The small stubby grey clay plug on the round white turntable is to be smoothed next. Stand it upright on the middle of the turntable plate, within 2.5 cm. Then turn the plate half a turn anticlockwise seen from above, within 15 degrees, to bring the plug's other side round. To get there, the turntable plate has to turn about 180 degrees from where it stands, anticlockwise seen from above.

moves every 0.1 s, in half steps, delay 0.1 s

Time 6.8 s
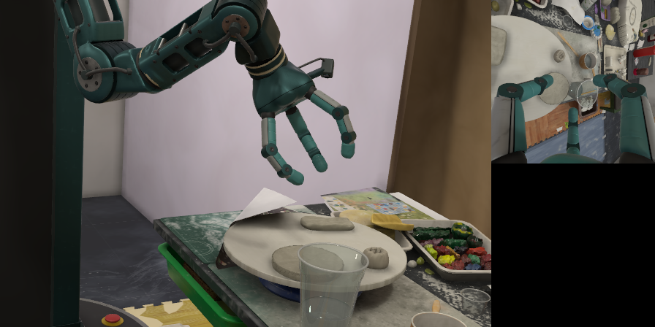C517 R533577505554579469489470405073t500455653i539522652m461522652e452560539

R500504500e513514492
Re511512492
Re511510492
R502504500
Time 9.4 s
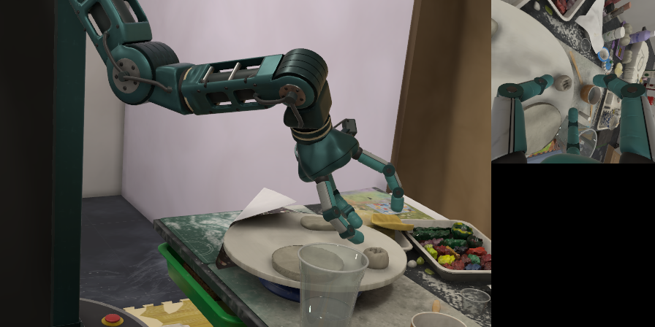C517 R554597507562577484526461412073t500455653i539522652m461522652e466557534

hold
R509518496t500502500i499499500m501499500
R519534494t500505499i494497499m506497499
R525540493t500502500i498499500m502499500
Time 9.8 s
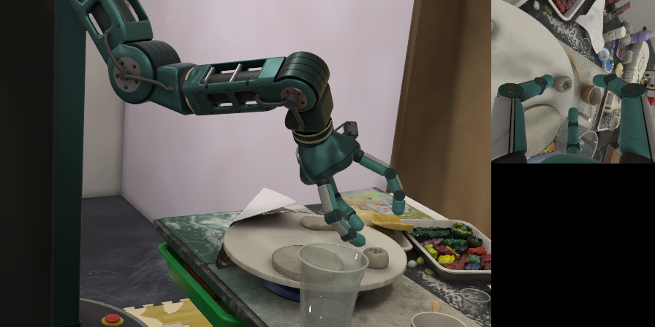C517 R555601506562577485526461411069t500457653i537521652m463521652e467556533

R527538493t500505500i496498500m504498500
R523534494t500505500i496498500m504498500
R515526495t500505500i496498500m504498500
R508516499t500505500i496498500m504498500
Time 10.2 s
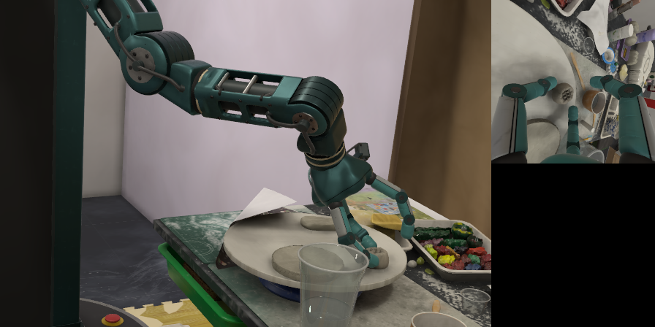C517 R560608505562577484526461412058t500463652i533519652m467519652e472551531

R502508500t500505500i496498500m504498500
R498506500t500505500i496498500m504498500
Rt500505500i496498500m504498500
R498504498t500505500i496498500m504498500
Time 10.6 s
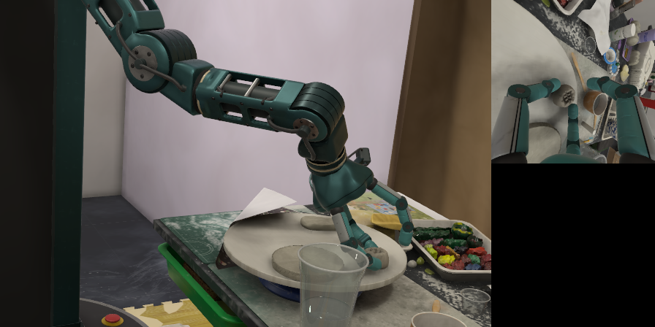C517 R560609505562577484526461412048t500469652i528516652m472516652e472552531

R498504498i496498500m504498500
Rt500505500i493496500m507496500
Rt500505500i496498500m505497500
Rt500505500i496498500
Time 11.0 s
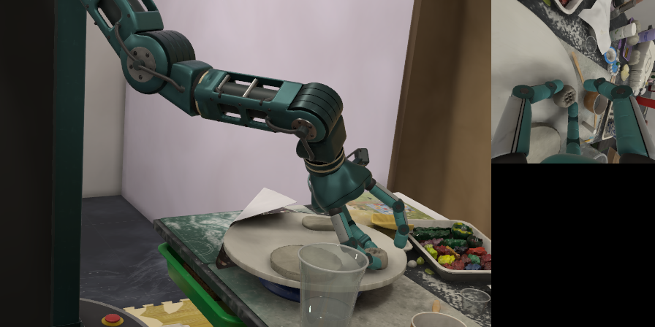C517 R559609505562577484526461412038t500473653i522513652m475514653e471552531

Rt500506499i496498500m505497499
Rt500501499
Rt500505498i498499499m505497498
Rt500508497i496498498m508495497
R502504500
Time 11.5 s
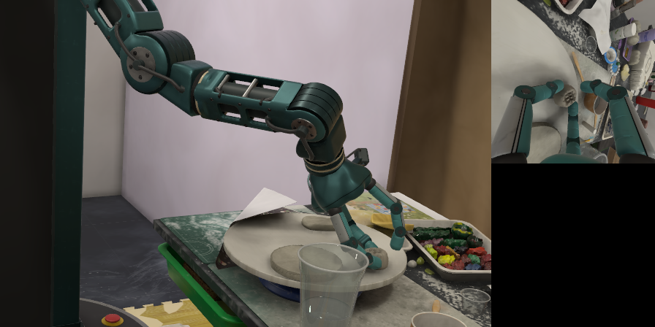C517 R559609505562577484526461412033t500474653i518511651m476514653e471552531

R500496500
R498480502
R489468508t500506498
R479468518
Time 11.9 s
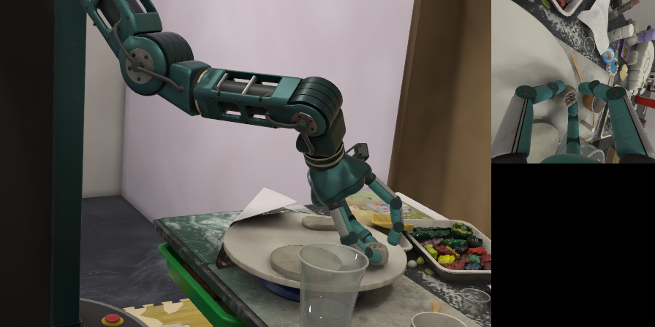C517 R558604506562577484526461412030t500476653i516509650m476514653e470554532

R479478518
R490492510
hold
hold
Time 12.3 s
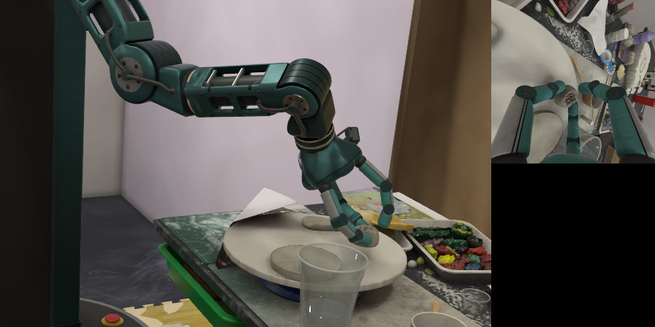C517 R555601509562577484526461412030t500476653i516509650m476514653e467557534

hold
hold
R496500503500508500500
R491502506502516500500
R487504508502524502500
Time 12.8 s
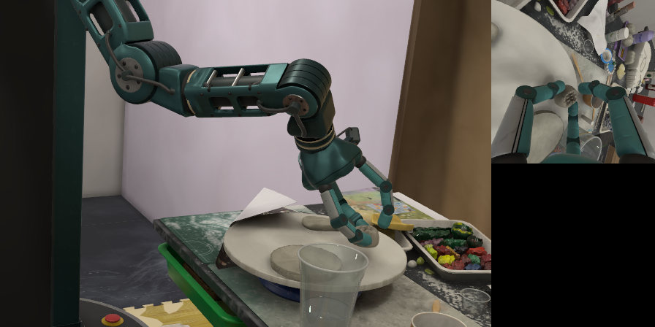C517 R555601509562577482522461411030t500476653i516509650m476514653e465558536

R488502510502528500500
R486502513502530500500
R486502511502530500500
R488502510500530500500
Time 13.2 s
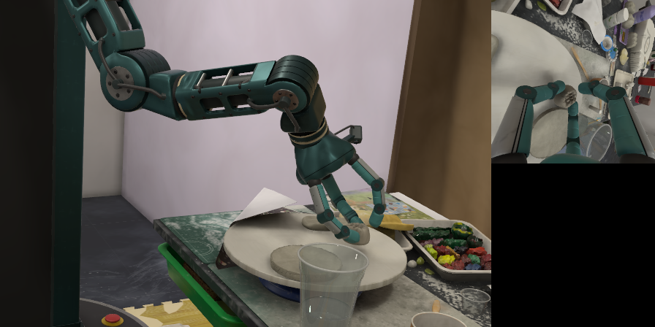C517 R552601511556577471503463407030t500476653i516509650m476514653e461563541

R488502510500530500500
R486504511502530500500
R486502513502530500500
R486502511502530500500
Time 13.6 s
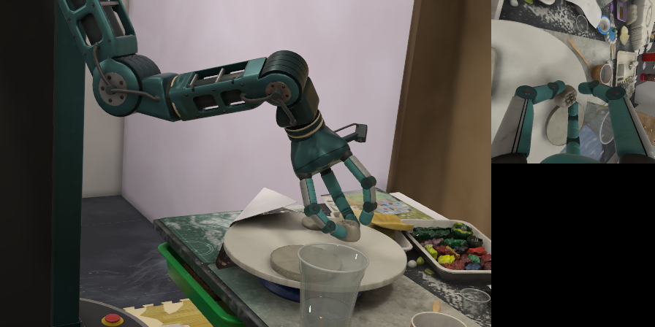C517 R548602513548578460482464409030t500476653i516509650m476514653e457565545

R488502510502530500500
R488504510500530500500
R488504510500530500500
R486504511502530500500
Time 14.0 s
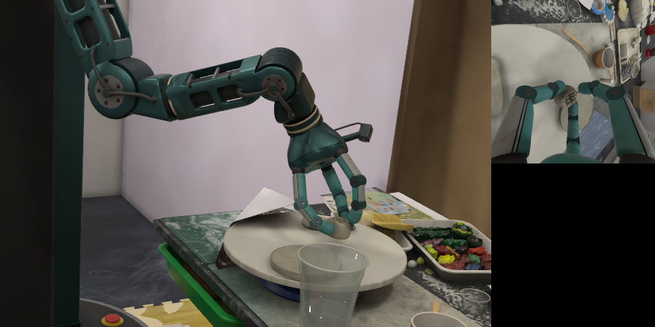C517 R545602515538578450462465415030t500476653i516509650m476514653e455567549

R486504511502530500500
R488506510502530500500
R490506510500530500500
R488508510500530502500
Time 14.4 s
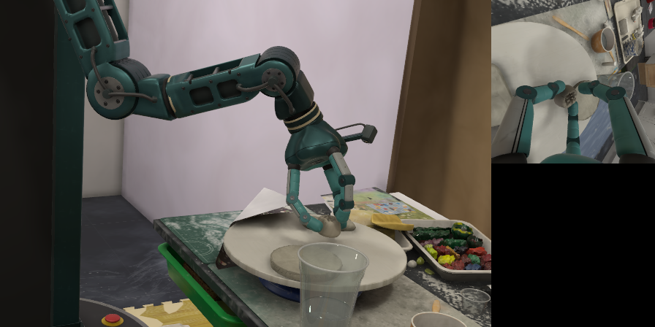C517 R542602517526579444443466425030t500476653i516509650m476514653e455568552

R488512510502528502500
R489516508502524500500
R489522508500520500500
R491528506500512500500
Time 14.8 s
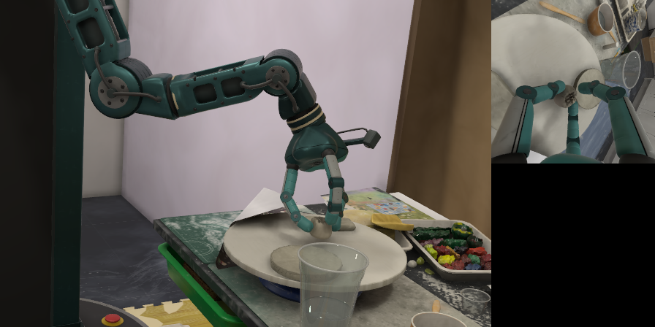C517 R539605519514580441430466438030t500476653i516509650m476514653e455568554

R492528503
R496520503t500504499i501501501m506497498
Rt500500499i505503501m502499499
R502502500t500494500i510506502m497502500
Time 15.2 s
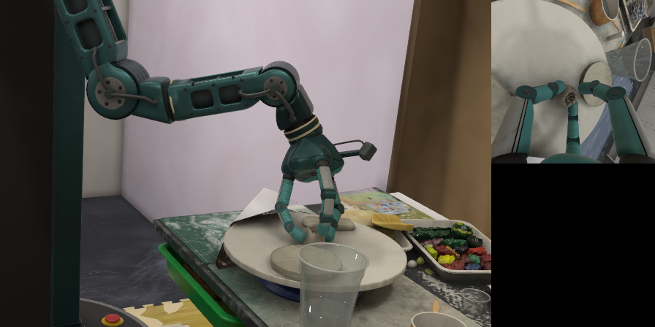C517 R538609520512580441427466440030t500476653i517510651m477513652e454568555

R502502498t500494500
Rt500494500m497502500
Rt500498500
R500500500
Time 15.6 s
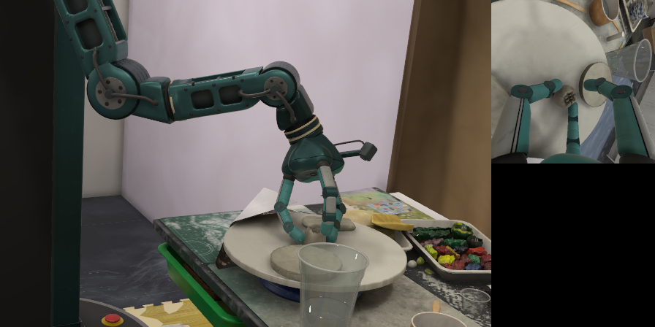C517 R538609519512580441428466440044t500469653i526515652m474515652e454568554

hold
R500500500
R498490500502498500500
R496480499504494497500t500498500i503502500m498501500
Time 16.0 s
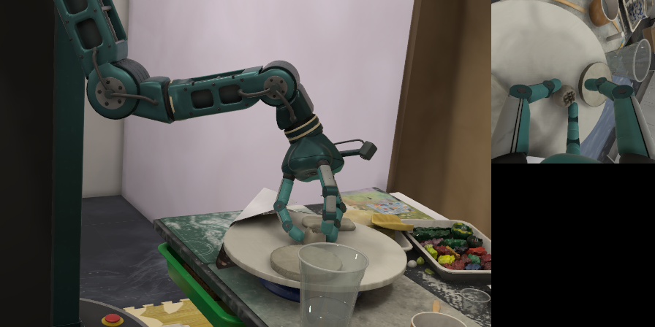C517 R538608519512580441428466440044t500469653i526515652m473515652e454568554

R491478498509488492500
R489480498512482488500t500498500m498501500
R486484501512478488500t500496500i503502500m497502500
R484486501512476488500t500497500i502501500m498501500
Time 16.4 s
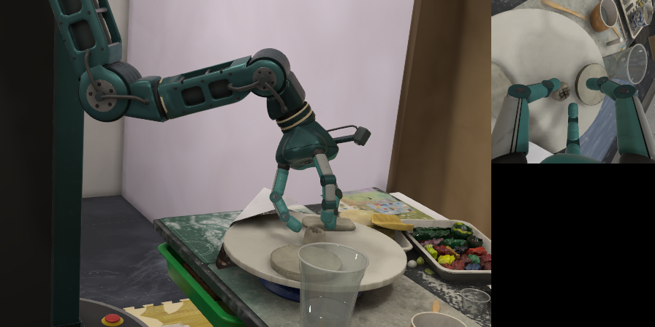C517 R536603520523582448433476430049t500467653i529517652m471516652e448570553

R482488499512478488500t500495500i504502500m495503500
R480490500514478487500t500498500i502501500m498501500
R478492500514478487500t500495500i505503500m495503500
R478494500512478488500t500498500i502501500m498501500
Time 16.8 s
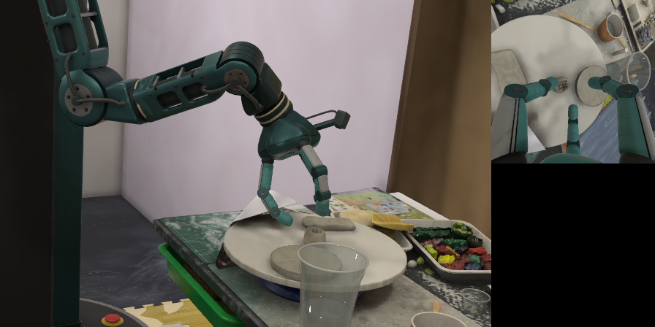C517 R532600520539584462444489418058t500463653i532519653m468519653e441572552

R480496500512478488500t500494500i506503500m494503500
R478498500514478489500t500498500i502501500m498501500
R478500500514478489500t500493500i506503500m494503500
R476502500514478487500t500498500i502501500m498501500
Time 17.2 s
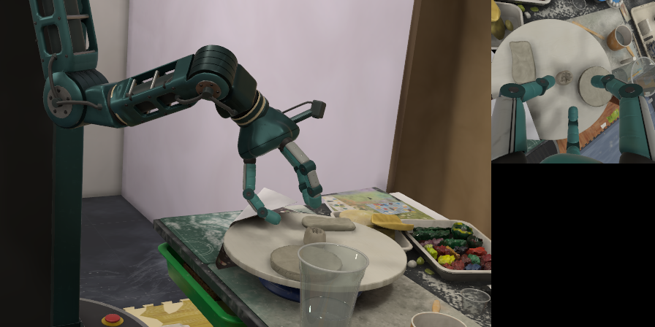C517 R528598521552582478459502409068t500458653i536521653m464521653e436573550

R476504500512478488500t500493500i506504500m494504500
R478506500512478488500t500498500i502501500m498501500
R480512500514478489500t500495500i505503500m495503500
R484516499514478489500
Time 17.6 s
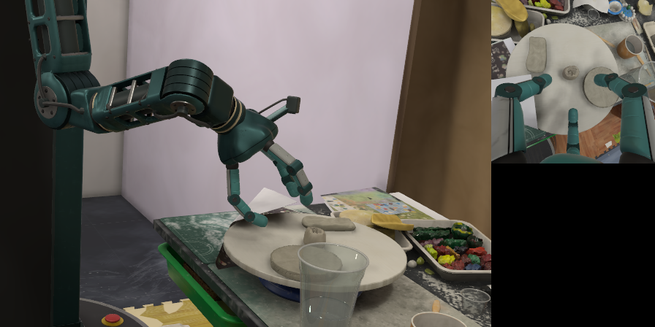C517 R523599522563578496475514404078t500452653i541524653m459524653e434573549

R489520498510482490500
R493522497509486492500
R498526498505492495500
R500528498
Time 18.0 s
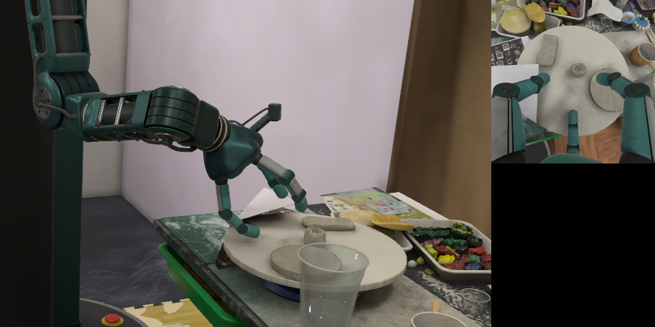C517 R521602522568573510489523403084t500450653i544525653m456525653e434573546

R502520489
R504510477
R511508459
R520506445m496502501
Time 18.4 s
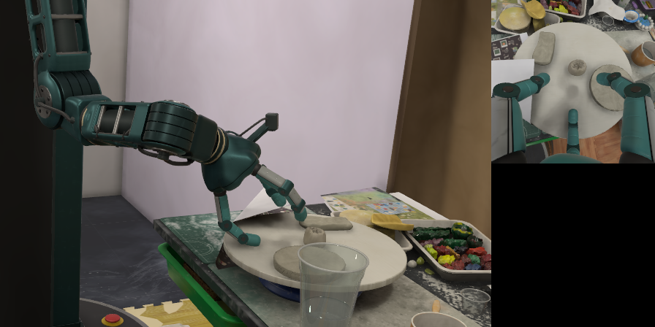C517 R521605518568573510489523403082t500450653i544525653m459524652e436572543

R537506436m495503501
R551506434500502500500
R564508441m494503501
R574508452
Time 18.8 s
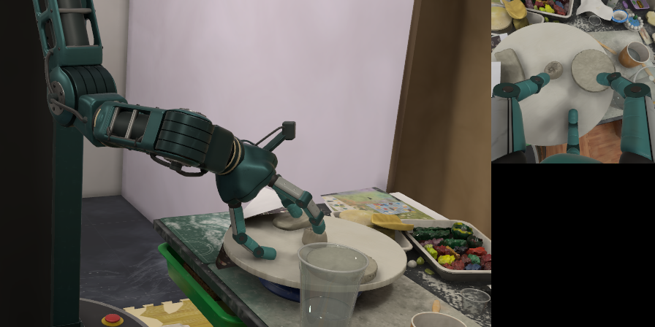C517 R529605505568573510489523403082t500449653i544525653m459524652e447565530

R582508469500502500500m493504501
R587506486
R588506504500502498500m492505500
R587506520501502496500m491505500
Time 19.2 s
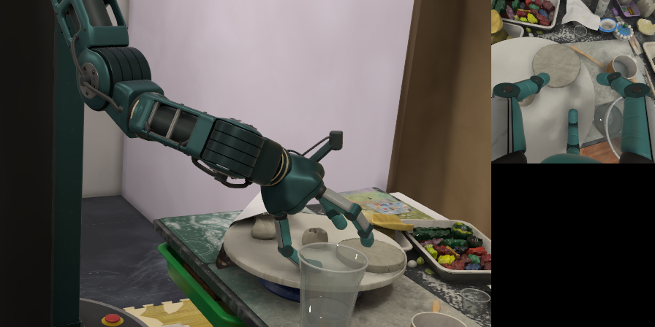C517 R547604500568573509488523403083t500449653i544525653m458524653e461554522

R580508538501504496500
R571508552501502496500
R557510567m492505500
R546510573502502498500
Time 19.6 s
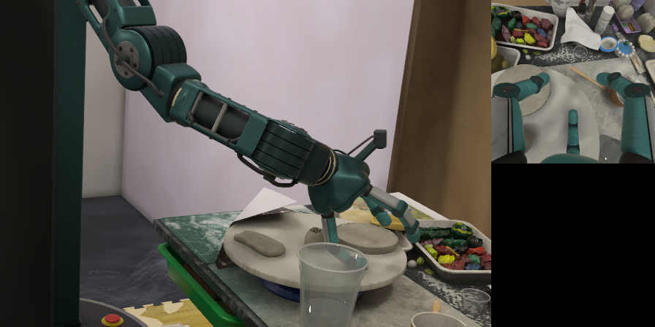C517 R563604508571570509488524404084t500449653i544525653m457525652e471549524

R530510572m491505500
R516510562500502500500
R506510546
R502510530
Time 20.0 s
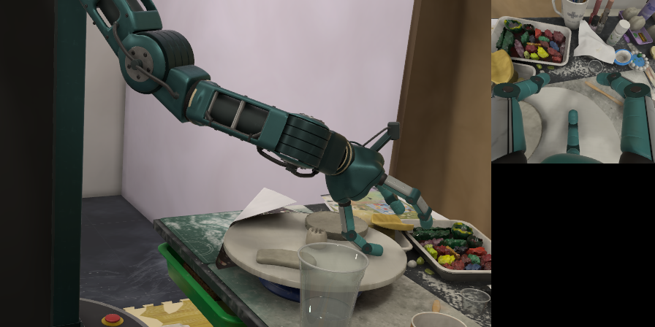C517 R569604522571570508487524404084t500449653i544525653m457525652e470554533

R499510516
Rm491505501
hold
hold
